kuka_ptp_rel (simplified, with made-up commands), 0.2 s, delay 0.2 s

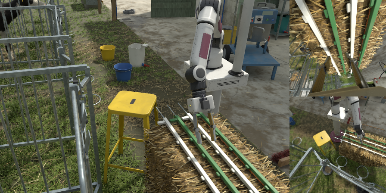R joints -52 49 90 54 23 -84, 371 597 819, 1 53 -85, -100 1 0, 54. Camera 911 1394 1533, -27 -83 -48, -95 31 0

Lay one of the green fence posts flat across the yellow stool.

; hold
